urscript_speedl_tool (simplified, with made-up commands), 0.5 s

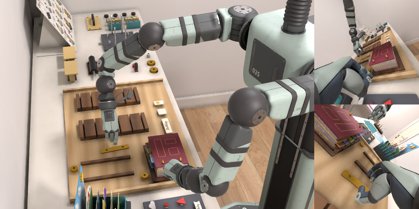R -148 1037 1155, 0 100 0, 16 0 -99, 19, tips 14 17 90, 14 61 91, 5 36 62, -8 34 55. L 67 984 927, 4 93 37, 68 25 -69, 0, tips 18 -37 68, 14 -40 105, 5 -36 63, -8 -34 56. Base. Camera 1087, 0 60 80, 100 -1 0

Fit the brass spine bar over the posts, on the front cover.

right: speedl(in_tool([-0.002, 0.009, 0.027, 0.00, 0.00, -0.16]), a=5)
right: rq_move(198)
right: set_thumb([0.000, 0.002, 0.000])
right: set_index([0.000, 0.001, 0.002])
right: set_middle([0.002, 0.000, 0.001])
right: set_ring([0.000, 0.000, -0.001])
left: speedl(in_tool([0.000, 0.001, 0.000, 0.00, 0.00, 0.00]), a=5)
left: rq_move(255)
left: set_thumb([0.000, 0.000, 0.000])
left: set_index([0.000, 0.000, 0.000])
left: set_middle([0.000, 0.000, 0.000])
left: set_ring([0.000, 0.000, 0.000])
set_base([0.000, 0.000, 0.000])
